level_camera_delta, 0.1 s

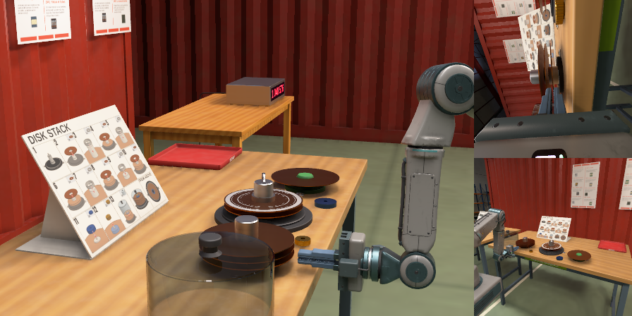R 136 517 1234, -96 1 28, 1 100 1, 4. Base. Camera 547, 0 24 97, 100 0 0

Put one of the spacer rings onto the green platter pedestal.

R517486482505493491503 B500500500
